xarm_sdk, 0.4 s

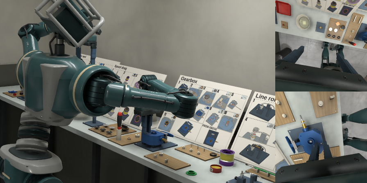R 395 -106 879, 0 0 -100, -100 -2 0, 14. L 331 276 1131, 0 0 -100, 0 -100 0, 110. Base. Camera -811 -1435 1416, 64 74 -20, 76 -64 5
right.set_servo_cartesian([395.1, -106.1, 878.5, -179.7, -0.3, -88.9])
right.set_gripper_position(112)
left.set_servo_cartesian([330.6, 275.7, 1131.2, 180.0, 0.0, 0.0])
left.set_gripper_position(850)
base.move(0.0, 0.0, 0.0)

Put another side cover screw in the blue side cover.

right.set_servo_cartesian([427.5, -136.0, 903.4, -179.7, -0.3, -88.9])
left.set_servo_cartesian([330.5, 275.8, 1131.2, 180.0, 0.0, 0.0])
